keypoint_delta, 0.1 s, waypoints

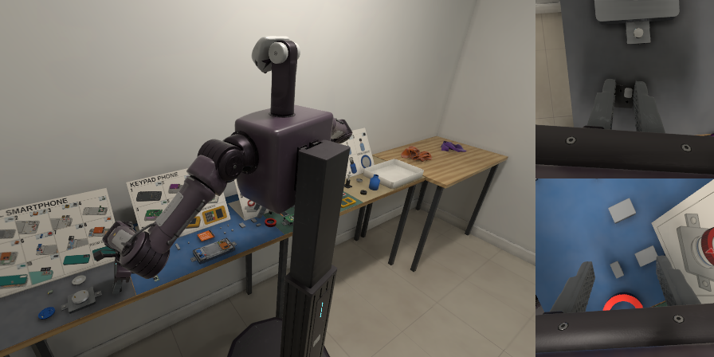R -28 792 1202, -41 91 -10, -23 0 97, 63. L -532 851 771, -35 92 -16, -42 0 91, 18. Base. Camera 1667, 1 45 89, 100 -2 0

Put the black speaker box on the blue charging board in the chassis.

R500500500 L511460510500500496496500504
